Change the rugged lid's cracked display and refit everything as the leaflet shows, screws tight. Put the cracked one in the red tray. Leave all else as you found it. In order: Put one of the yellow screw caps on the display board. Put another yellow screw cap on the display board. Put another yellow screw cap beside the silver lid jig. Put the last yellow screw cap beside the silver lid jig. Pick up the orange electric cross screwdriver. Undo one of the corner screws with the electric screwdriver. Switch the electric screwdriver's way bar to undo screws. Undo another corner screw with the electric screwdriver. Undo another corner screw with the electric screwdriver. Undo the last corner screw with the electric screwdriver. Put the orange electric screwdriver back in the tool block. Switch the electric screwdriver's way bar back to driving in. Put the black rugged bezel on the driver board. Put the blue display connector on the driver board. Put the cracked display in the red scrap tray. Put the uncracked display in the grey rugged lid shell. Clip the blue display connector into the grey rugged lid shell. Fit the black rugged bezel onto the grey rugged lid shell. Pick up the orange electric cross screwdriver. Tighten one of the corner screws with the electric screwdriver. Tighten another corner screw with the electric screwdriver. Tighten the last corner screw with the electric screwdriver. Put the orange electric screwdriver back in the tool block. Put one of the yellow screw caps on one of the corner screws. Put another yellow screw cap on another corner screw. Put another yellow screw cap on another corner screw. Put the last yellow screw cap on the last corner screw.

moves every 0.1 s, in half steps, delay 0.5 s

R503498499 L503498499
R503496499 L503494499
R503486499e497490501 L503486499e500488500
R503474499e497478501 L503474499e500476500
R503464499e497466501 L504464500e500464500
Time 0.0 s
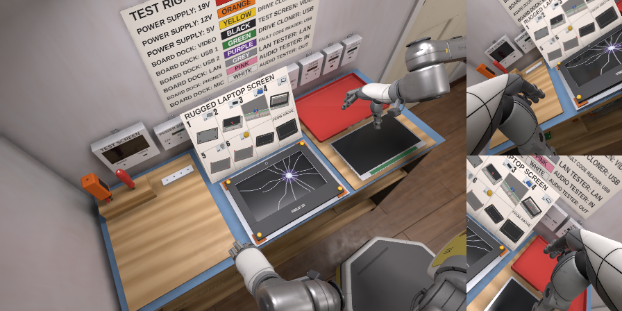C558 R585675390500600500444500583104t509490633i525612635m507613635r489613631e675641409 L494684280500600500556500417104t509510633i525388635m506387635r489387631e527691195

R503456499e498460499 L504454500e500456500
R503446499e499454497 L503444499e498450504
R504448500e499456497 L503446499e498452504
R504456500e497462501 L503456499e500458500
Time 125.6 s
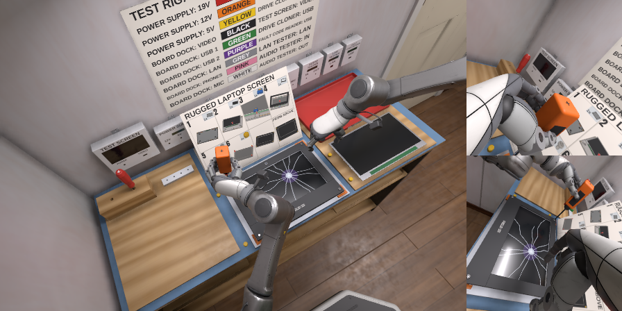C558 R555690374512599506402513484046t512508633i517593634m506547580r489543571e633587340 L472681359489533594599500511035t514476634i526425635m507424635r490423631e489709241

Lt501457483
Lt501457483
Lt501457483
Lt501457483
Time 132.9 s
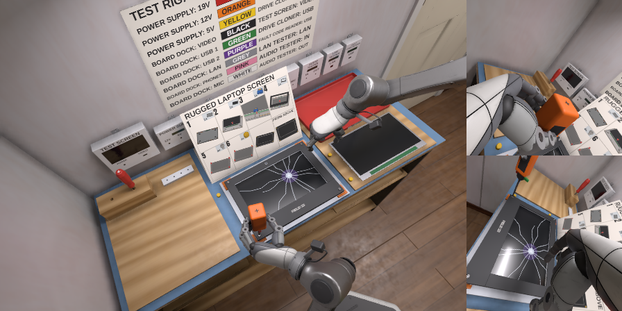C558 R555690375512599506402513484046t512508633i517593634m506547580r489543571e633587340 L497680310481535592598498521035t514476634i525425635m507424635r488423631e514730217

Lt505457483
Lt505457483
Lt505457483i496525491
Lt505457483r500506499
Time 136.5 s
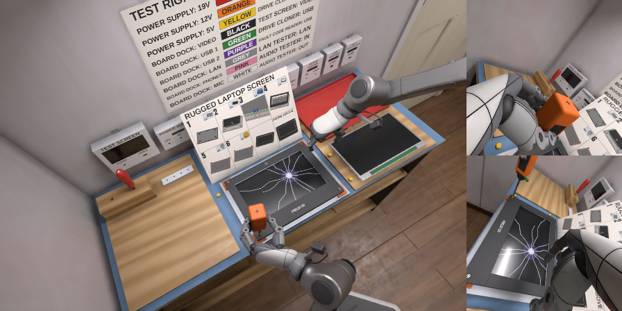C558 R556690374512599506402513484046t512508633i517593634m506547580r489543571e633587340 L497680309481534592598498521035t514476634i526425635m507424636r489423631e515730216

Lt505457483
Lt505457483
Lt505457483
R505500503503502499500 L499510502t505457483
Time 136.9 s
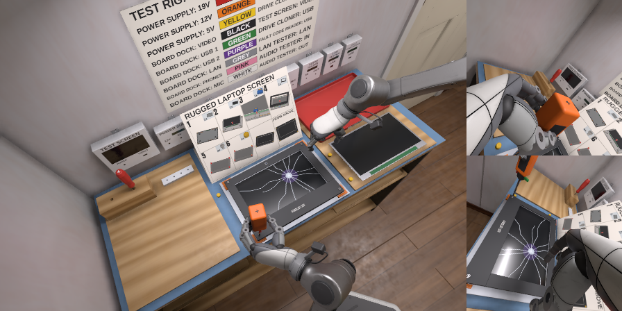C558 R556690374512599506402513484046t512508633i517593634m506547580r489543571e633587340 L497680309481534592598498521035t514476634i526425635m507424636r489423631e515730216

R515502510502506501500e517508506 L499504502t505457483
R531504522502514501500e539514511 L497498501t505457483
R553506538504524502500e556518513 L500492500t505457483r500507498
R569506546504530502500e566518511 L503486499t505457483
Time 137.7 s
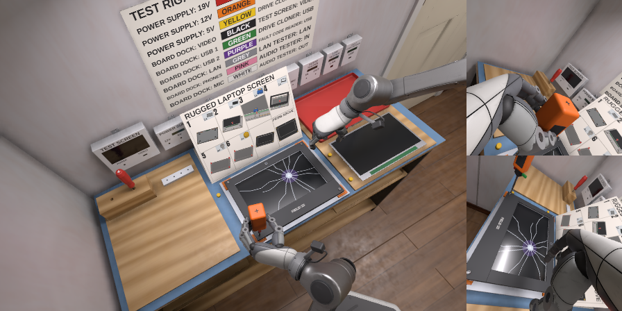C558 R560691378513599506401513491046t512508633i517593634m506547580r489543571e640589342 L496680310482535592598498521035t514476634i525425635m507424636r489423631e515730218

R573510550504532502500e548524502 L557476529501516503500t505457483e512492542
R560506541504528500500e538520501 L584488542500524500500t505457483e523496539
R542502528504520500500e524516501 L594494545500528500500t505457483r500507498e528496534
R522500513502510501500 L595496548500530500500t505457483e528496530
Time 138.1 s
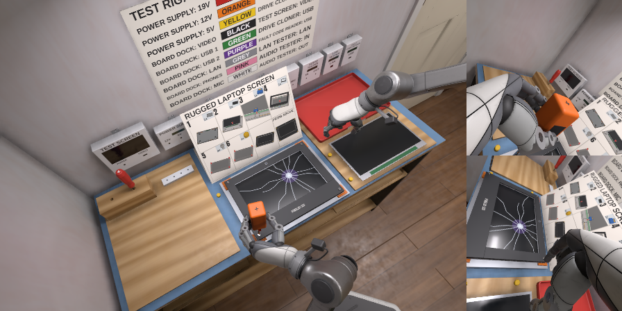C558 R576693389512599506402511516046t512508633i517593634m506547580r489543571e656593343 L497675310481535592598498521035t514476634i525425635m507424636r489423631e514728224

R509498504 L595500548500528500500t505457483e526496529
R501498498 L595498548501528498500t505457483r500506499e527494531
R498500495501500498500 L596500549501530498500t505457483e525494530
L596500549500530500500t504457483e521492529
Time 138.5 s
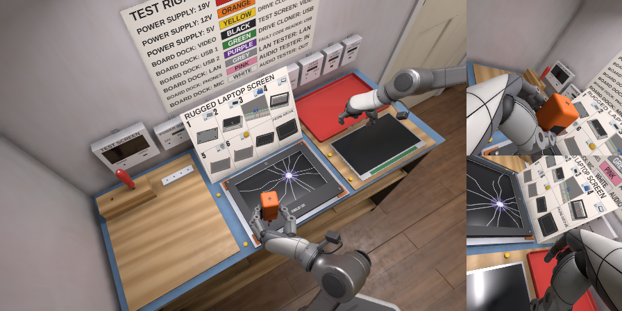C558 R590695400512599506407509537046t512508633i517593634m506547580r489543571e665597343 L511671317493535593600499508035t514476634i525425635m507424636r489423631e518726232

L596498549500530500500t504457483e502482537
R499496497 L596498549500530500500t504457483r500507498e479474546
L594498549501530498500t504457483e458462557
L590504548501528498500t504457483e448454559
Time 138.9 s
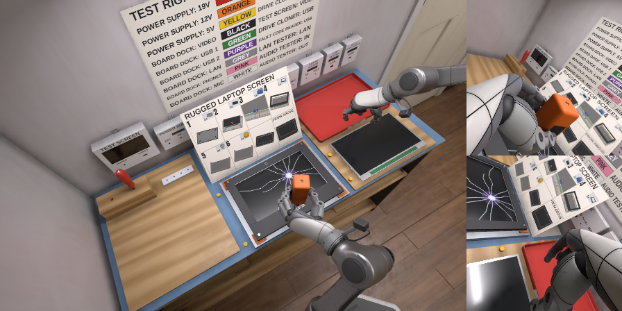C558 R592695401512599506408509539046t512508633i517593634m506547580r489543571e666597343 L532672328511535593599499488035t514476634i525425635m507424636r489423631e524725239

L583514544500526500500t504457483e460462547
L561524531500520500500t504457483r500506499e465472529
L528532512t504457483e465486507
L505528498t504457483e475496492
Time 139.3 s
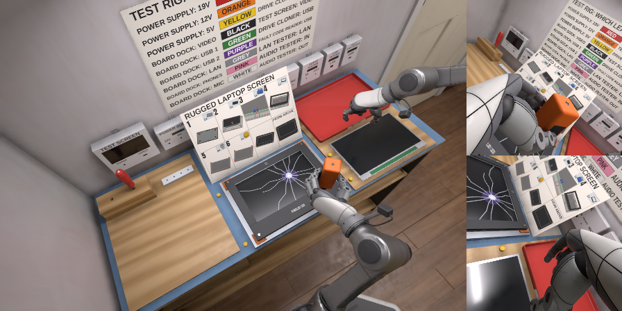C558 R592695401512599506409509539046t512508633i517593634m506547580r489543571e666597342 L553672339531535588595499468035t514476634i525425635m507424635r489423631e522720249

Lt504457483
Lt504457483r500507498
Lt504457483
Lt504457483
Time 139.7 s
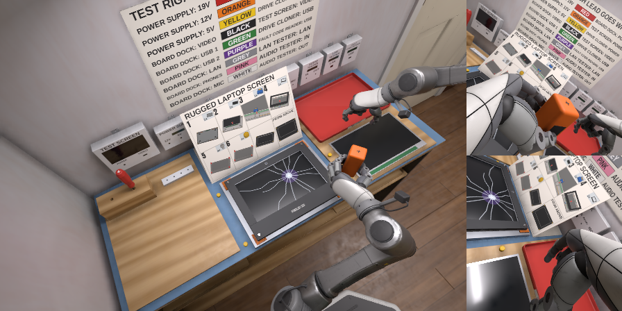C558 R592695401512599506408509539046t512508633i517593634m506547580r489543571e666597342 L568675347543535583589499454035t514476634i525425635m507424635r489423631e517714255

Lt504457483
L497498496t504457483r500506499
R497498496 L496498496t504457483
R497498496 Lt504457483
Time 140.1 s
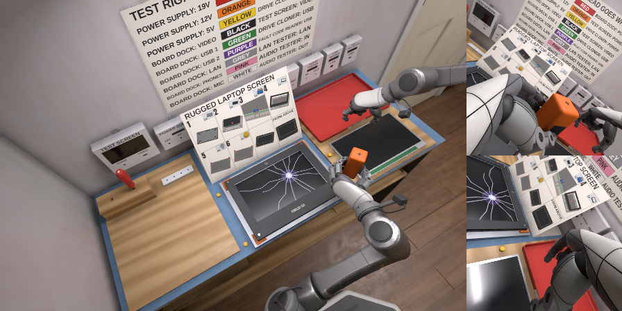C558 R592695401513599506408509539046t512508633i517593634m506547580r489543571e666597342 L569679347544535583588499453035t514476634i525425635m507424635r489423631e514714254

L497496496t504457483
Lt504457483
Lt503457483r500507498
Lt503457483
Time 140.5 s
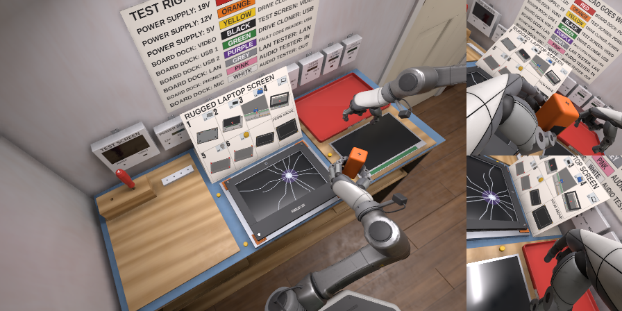C558 R592695401512599506408509539046t512508633i517593634m506547580r489543571e666597343 L569679347544535582588499453035t514476634i525425635m507424635r488423632e513714254

L500498496t503457483
Lt503457483
L498500495t503457483
L498502495t503457483
L500506496t503457483
L499506497t503457483
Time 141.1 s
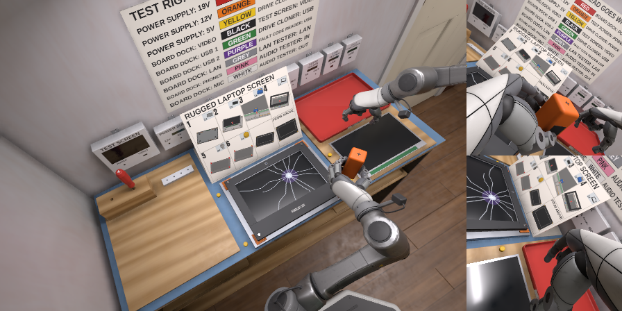C558 R592695401512599506408509539046t512508633i517593634m506547580r489543571e666597343 L569679347544535582588499453035t514476634i525425635m507424635r488423631e513714254

L499508497t503457483
L499510497t503457483
L499512497t503457483
L499514497t503457483r500506499
Lt503457483
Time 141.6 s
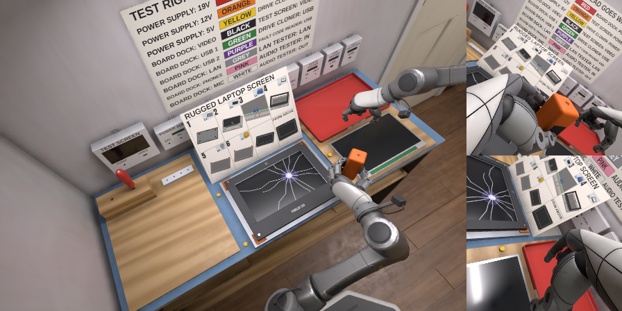C558 R592695401512599506408509539046t512508633i517593634m506547580r489543571e666597343 L569680347544535582588499453035t514476634i525425635m507424635r488423631e513715253

Lt503457483
L497512501t503457483r500507498
Lt503457483
Lt503457483
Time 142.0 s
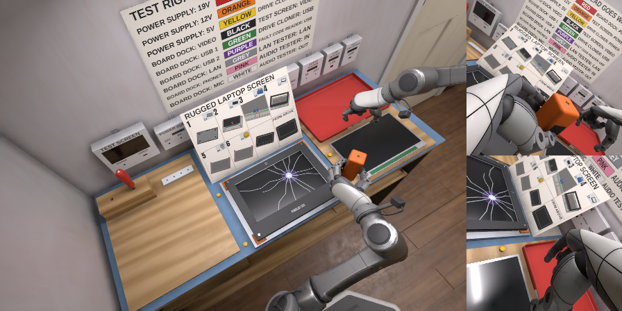C558 R592695401512599506408509539046t512508633i517593634m506547580r489543571e665597343 L569681347545534583588499453035t514476634i526425635m507424635r489423631e513715251

Lt503457483
Lt503457483
Lt505457483
Lt505457483
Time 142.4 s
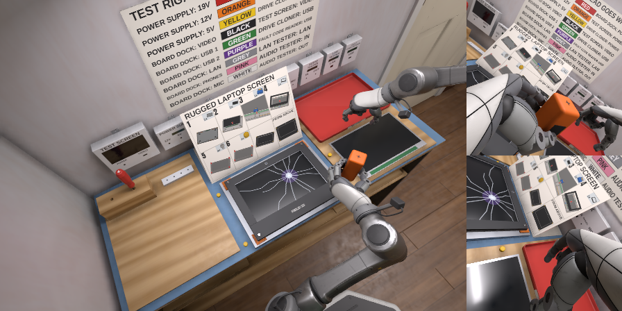C558 R592695401512599506408509539046t512508633i517593634m506547580r489543571e665597343 L569681347545534583588499453035t514476634i526425635m507424635r489423631e513715251

Lt505457483
L500512500t505457483
Lt505457483
Lt505457483
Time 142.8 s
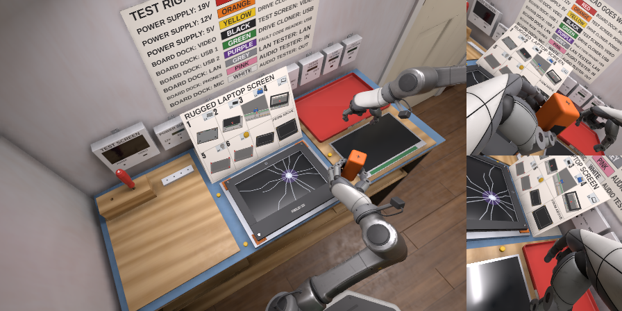C558 R592695401512599506408509539046t512508633i517593634m506547580r489543571e665597343 L569681347545534583588499453035t514476634i526425635m507424635r489423631e513715251

Lt505457483
Lt505457483
Lt505457483
Lt505457483
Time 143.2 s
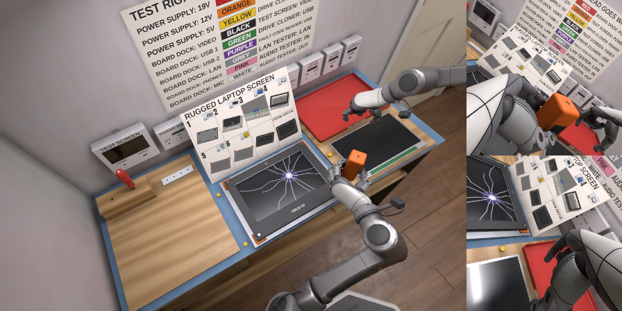C558 R592695401512599506408509539046t512508633i517593634m506547580r489543571e665597343 L569681347545534583588499453035t514476634i526425635m507424635r489423631e513715252

L497514501t505457483
Lt505457483
L499514502t505457483
Lt505457483
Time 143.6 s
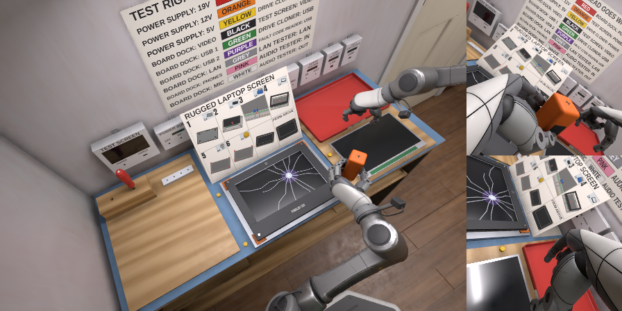C558 R592695401512599506408509539046t512508633i517593634m506547580r489543571e665597343 L569680346545534583588499453035t514476634i526425635m507424635r489423631e513715252

Lt505457483
Lt505457483
Lt505457483
Lt505457483
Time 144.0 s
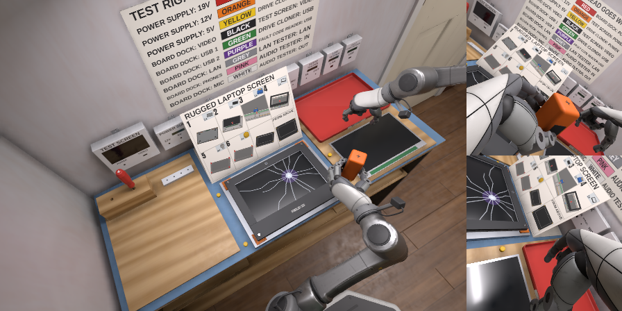C558 R592695401512599506408509539046t512508633i517593634m506547580r489543571e665597343 L569680346545534583588499453035t514476634i526425635m507424635r489423631e513715252

L497514501t505457483
Lt505457483
Lt505457483
Lt505457483
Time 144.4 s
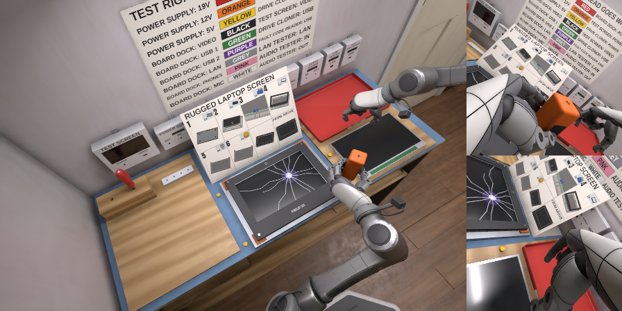C558 R592695401512599506408509539046t512508633i517593634m506547580r489543571e665597343 L569680347545534583588499453035t514476634i526425635m507424635r489423631e513715252

Lt505457483
Lt505457483
Lt505457483
Lt505457483
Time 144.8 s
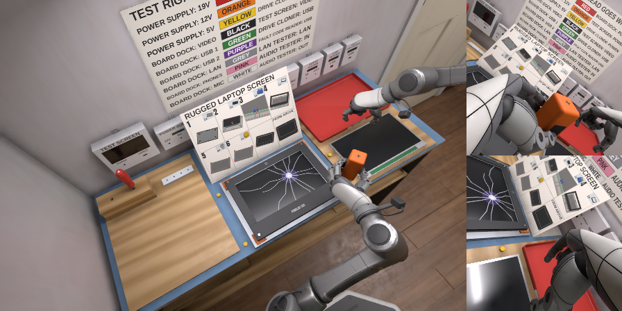C558 R592695401512599506408509539046t512508633i517593634m506547580r489543571e665597343 L569680347545534583588499453035t514476634i526425635m507424635r489423631e513715252

Lt505457483
Lt505457483
Lt505457483
Lt505457483
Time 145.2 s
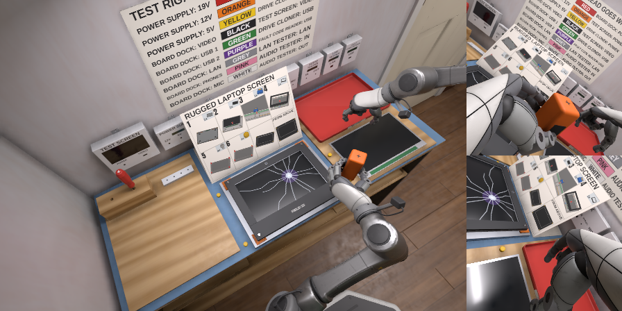C558 R592695401512599506408509539046t512508633i517593634m506547580r489543571e665597343 L569680347545534583588499453035t514476634i526425635m507424635r489423631e513715252

Lt505457483
Lt505457483
Lt505457483
L500512500t505457483
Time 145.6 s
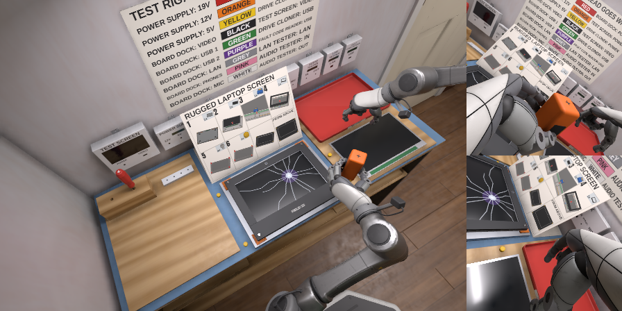C558 R592695401512599506408509539046t512508633i517593634m506547580r489543571e665597343 L569680347545534583588499453035t514476634i526425635m507424635r489423631e513715252

L500508500t505457483
L499500502t505457483e496494507
L499494502t505457483e495492511
L498490499t505457483
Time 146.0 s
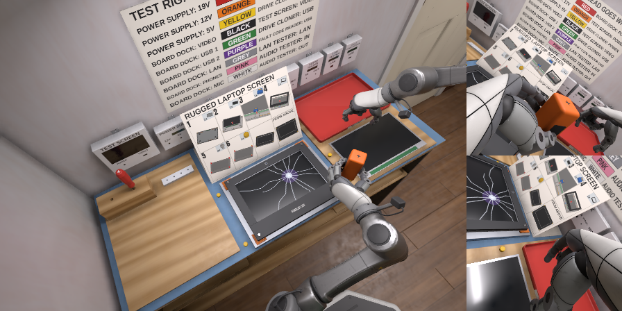C558 R592695401512599506408509539046t512508633i517593634m506547580r489543571e665597343 L569680347545534583588499453035t514476634i526425635m507424635r489423631e513715252

L500482496t505457483
L501476494t505457483
L499470497t505457483
L495464506500500500500t505457483
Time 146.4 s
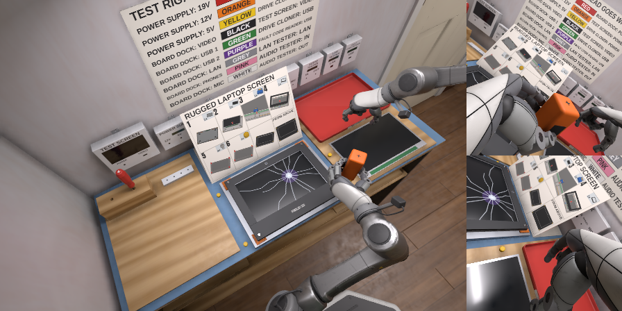C558 R592695401512599506408509539046t512508633i517593634m506547580r489543571e665597343 L569680347545535583588499453035t514476634i525425635m507424635r489423631e513714253

L481468538500498500500t505457483e495472533
L466478568500494500500t505457483e487466538
L454488587500490500500t505457483e488466537
L450496591500490500500t505457483e492466534
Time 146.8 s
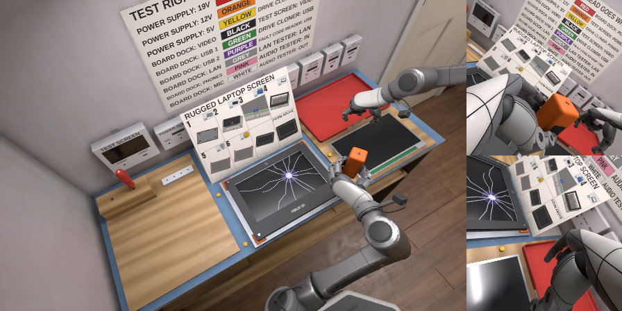C558 R592695401512599506408509539046t512508633i517593634m506547580r489543571e666597342 L569677347544535582588499453035t514476634i525425635m507424635r489423631e514714255

L449498593500490500500t505457483e492466534
L449498593500488500500t505457483e495464536
L449496593502488501500t505457483e501460538
L449498593502490501500t504457483e503460538
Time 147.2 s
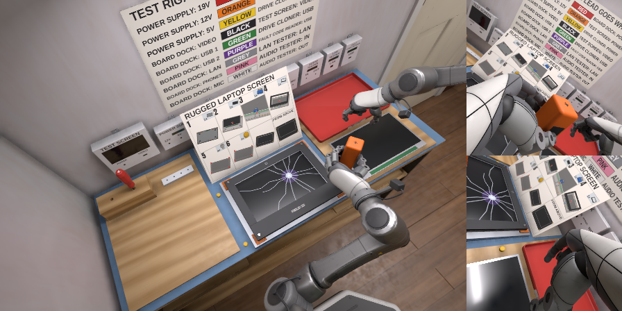C558 R592695401512599506409509539046t512508633i517593634m506547580r489543571e666597342 L564672358542536583589498455035t514476634i525425635m507424635r489423631e513707263

L452508586501490498500t504457483e506464532
L459518573501490498500t504457483e511470528
L473526545t504457483
L488530514t504457483
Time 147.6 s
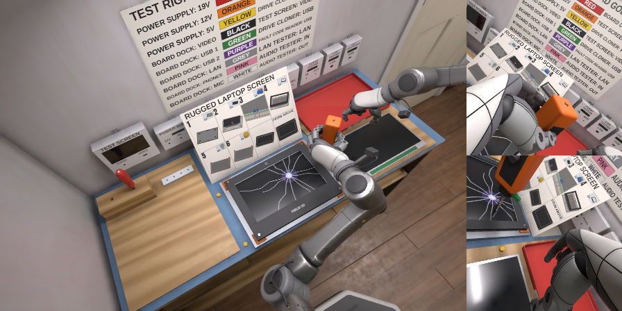C558 R592695401512599506408509539046t512508633i517593634m506547580r489543571e666596342 L554672379536536586593498462035t514476634i525425635m507424635r489423631e512699270

L496522498t504457483
Lt504457483
Lt504457483r500506499
Lt504457483
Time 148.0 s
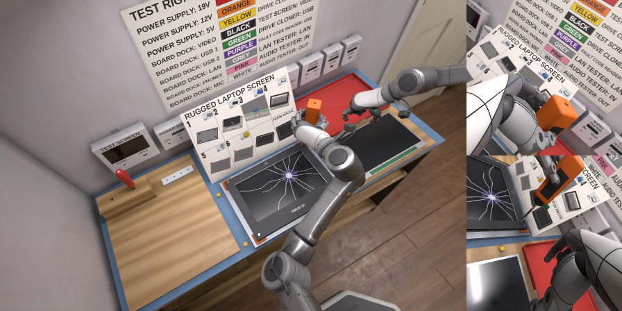C558 R592695401513599506408509539046t512508633i517593634m506547580r489543571e666596342 L544675397530536588595498468035t514476634i525425635m507424635r489423631e513694276

Lt504457483
L498496495502500501500t504457483
L498496495t504457483
L499496497504500500500t504457483
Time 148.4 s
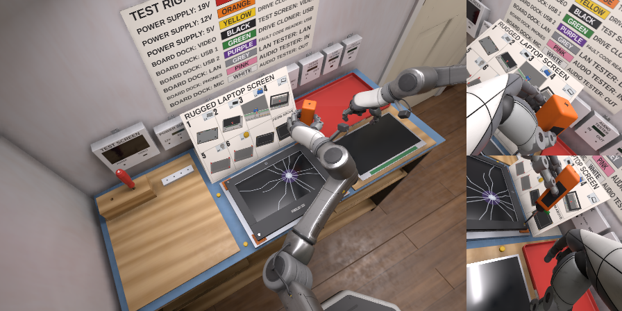C558 R592695401512599506408509539046t512508633i517593634m506547580r489543571e666596342 L544679397530536588595498468035t514476634i525425635m507424635r489423631e514695275

Lt504457483
Lt504457483
Lt504457483
Lt504457483
Lt504457483
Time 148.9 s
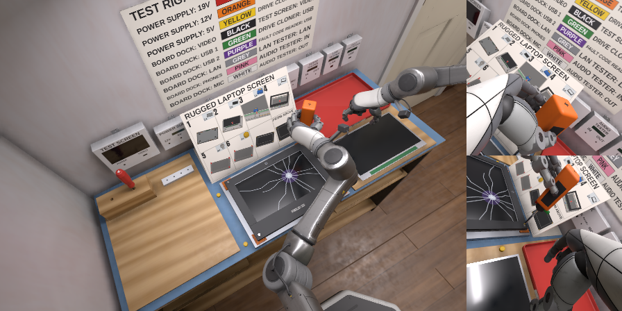C558 R592695401512599506408509539046t512508633i517593634m506547580r489543571e666596342 L544679397530535589595499469035t514476634i525425635m507424635r489423631e514695274

Lt504457483
L497498496t504457483
Lt504457483
L497500496t504457483
L499502497t504457483
L499504497t503457483
L500504496t503457483
L498508495t503457483
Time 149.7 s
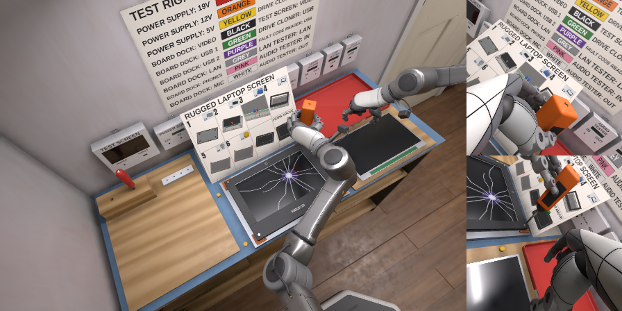C558 R592695401512599506408509539046t512508633i517593634m506547580r489543571e666596342 L543679398530534589595499468035t514476634i525425635m507424635r489423631e514696274

L497512496t503457483
L498516499t503457483
L498518499t503457483
Lt503457483
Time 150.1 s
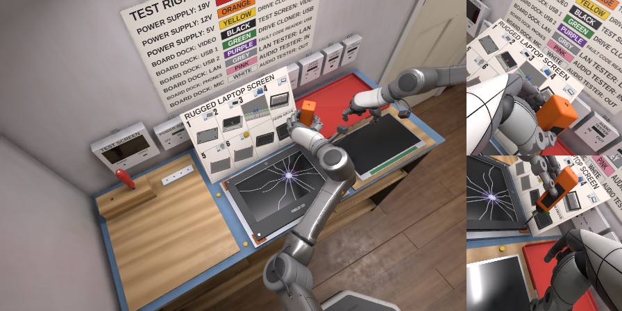C558 R592695401512599506408509539046t512508633i517593634m506547580r489543571e666596342 L544680398530534589595499468035t514476634i525425635m507424635r489423631e514696274

L496516500t503457483
Lt503457483
Lt503457483r500507498
Lt505457483
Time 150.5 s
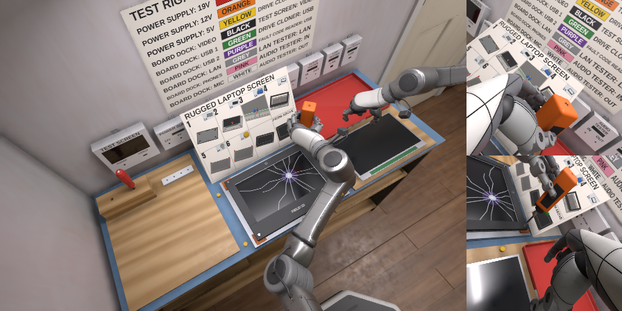C558 R592695401512599506408509539046t512508633i517593634m506547580r489543571e665597343 L544680397530533589595499468035t514476634i526425635m507424636r489423631e514697273

Lt505457483
Lt505457483
Lt505457483
Lt505457483
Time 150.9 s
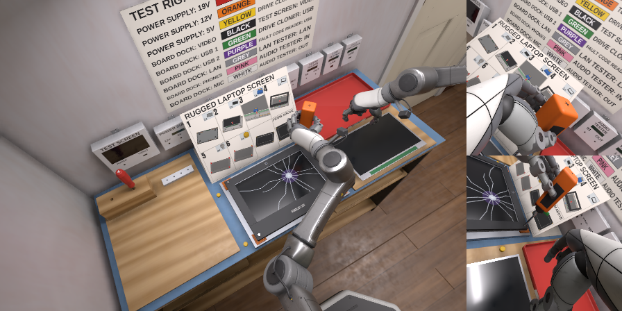C558 R592695401512599506408509539046t512508633i517593634m506547580r489543571e665597343 L544680397531533589595499468035t514476634i526425635m507424636r489423631e514697273

Lt505457483
R498498499 Lt505457483
L497516501t505457483
Lt505457483
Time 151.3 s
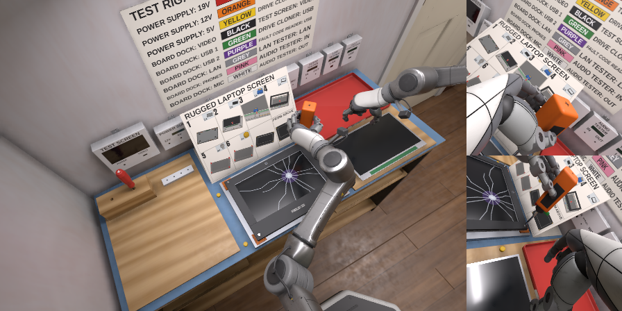C558 R592695401512599506408509539046t512508633i517593634m506547580r489543571e665597343 L544680397530533589595499468035t514476634i526425635m507424636r489423631e514697273

Lt505457483
Lt505457483
Lt505457483
Lt505457483
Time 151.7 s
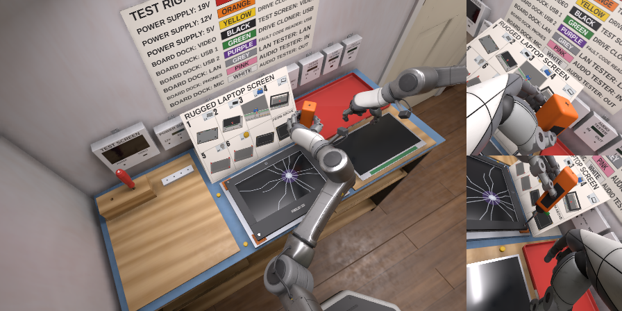C558 R592695401512599506408509539046t512508633i517593634m506547580r489543571e665597343 L544680397530533589595499468035t514476634i526425635m507424636r489423631e514697273

Lt505457483
L496518500t505457483
Lt505457483
L496518500t505457483
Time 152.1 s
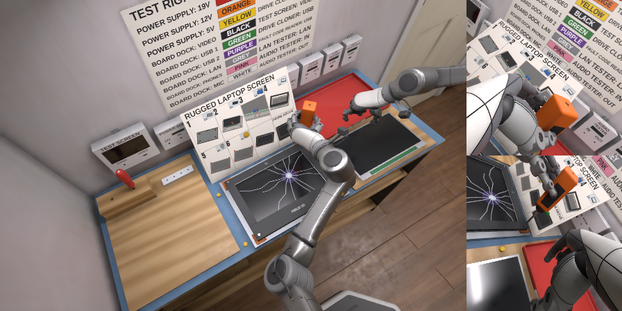C558 R592695401512599506408509539046t512508633i517593634m506547580r489543571e665597343 L544680397530533589595499468035t514476634i526425635m507424636r489423631e514696274

Lt505457483
Lt505457483
Lt505457483
Lt505457483
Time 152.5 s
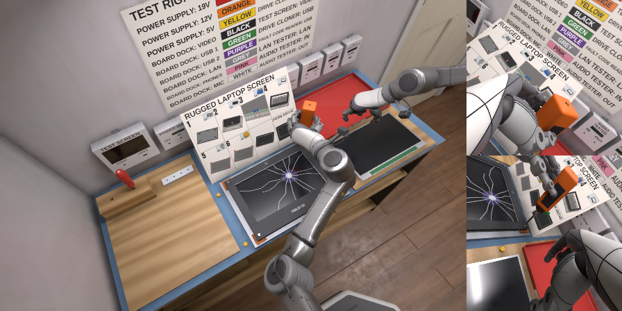C558 R592695401512599506408509539046t512508633i517593634m506547580r489543571e665597343 L544680397530533589595499468035t514476634i526425635m507424636r489423631e514696274

Lt505457483
L496518500t505457483r499506499
Lt505457483
Lt505457483
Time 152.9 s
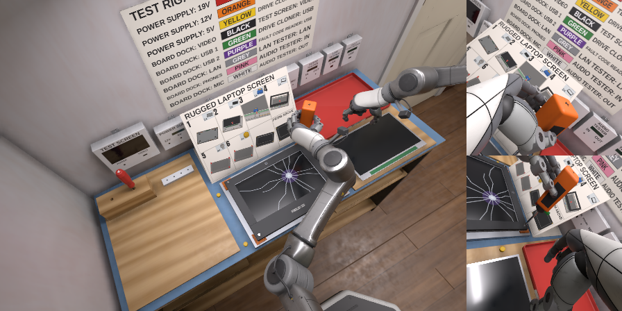C558 R592695401512599506408509539046t512508633i517593634m506547580r489543571e665597343 L544680397530533589595499468035t514476634i526425635m507424636r489423631e514696274

Lt505457483
Lt505457483
Lt505457483
Lt505457483
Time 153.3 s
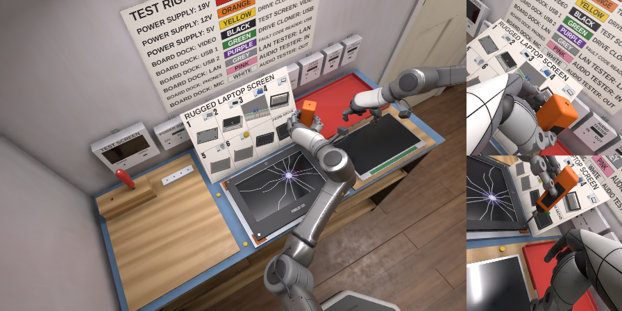C558 R592695401512599506408509539046t512508633i517593634m506547580r489543571e665597343 L544679397530533589595499468035t514476634i526425635m507424636r489423631e514696274

Lt505457483
Lt505457483
Lt505457483
Lt505457483
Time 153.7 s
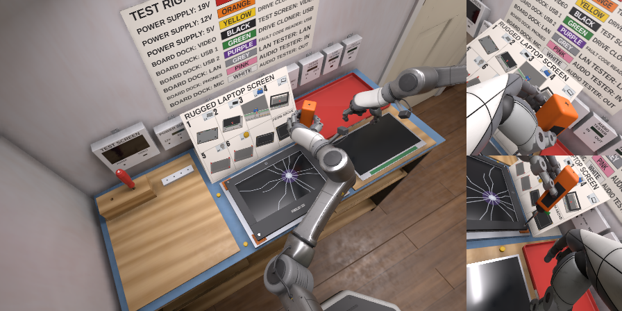C558 R592695401512599506408509539046t512508633i517593634m506547580r489543571e665597343 L544679397530533589595499468035t514476634i526425635m507424636r489423631e514696274

Lt505457483
Lt505457483
Lt505457483
Lt505457483
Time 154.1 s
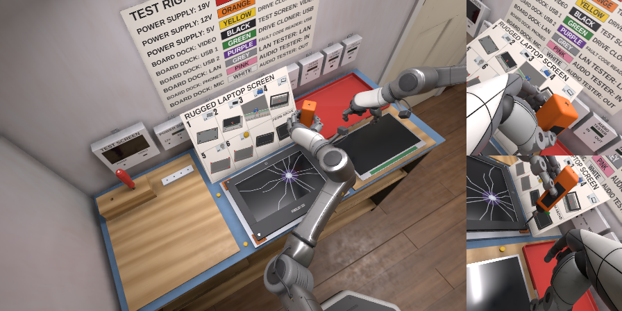C558 R592695401512599506408509539046t512508633i517593634m506547580r489543571e665597343 L544679397530533589595499468035t514476634i526425635m507424636r489423631e514696274

L497512501t505457483
L498506499t505457483e496494504
L498500499t505457483
L498494499t505457483
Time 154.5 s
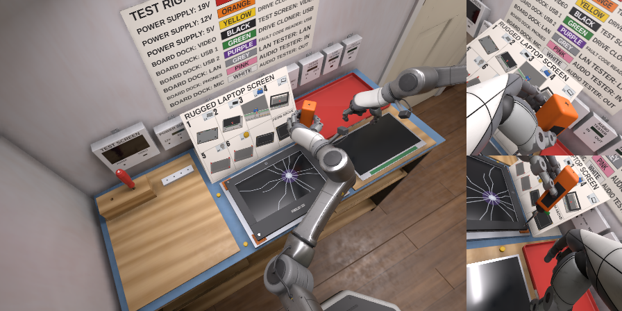C558 R592695401512599506408509539046t512508633i517593634m506547580r489543571e665597343 L544679397530533589595499468035t514476634i526425635m507424636r489423631e514696274

L499488497t505457483
L500480496t505457483
L499470493502500501500t505457483
L498462490t505457483
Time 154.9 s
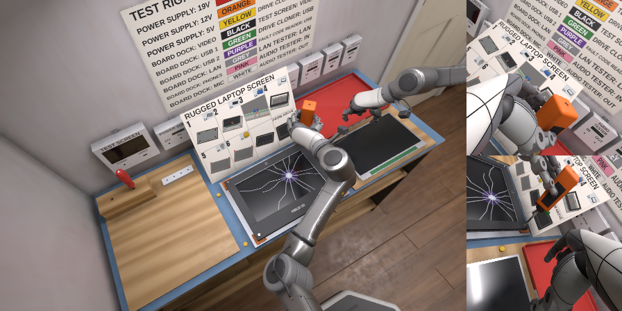C558 R592695401512599506408509539046t512508633i517593634m506547580r489543571e665597343 L543679397530534589595499468035t514476634i525425635m507424636r488423631e513696274

L481462470502494501500t505457483
L459464444503488499500t505457483e473508482
L439470425503484499500t505457483e462518469
L432474417502482501500t505457483e463522463
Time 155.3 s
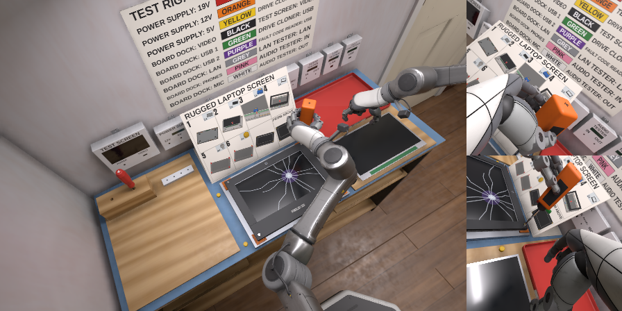C558 R592695401512599506408509539046t512508633i517593634m506547580r489543571e666596342 L543676398530534589595499469035t514476634i525425635m507424636r488423631e513695275

R495496493499502502500 L431480414500482500500t505457483e466524461
R488494489495506506500 L432478417500482500500t505457483e468520461
R475490483490512511500e502518505 L430480416500482500500t505457483e467518463
R463486477483516516500 L430480416500482500500t505457483e467516463
